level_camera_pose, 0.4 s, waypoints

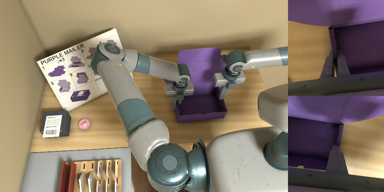R 355 993 659, 1 100 1, 100 -1 8, 0. L 132 1047 642, 0 100 1, 100 0 8, 9. Base. Camera 1081, -3 83 56, 100 3 0
R589748415501600501600499508000 L533762411500600501600500508009 B500500500

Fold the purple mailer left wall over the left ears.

R589751415500600500600500508000 L533766411500600500600500508000
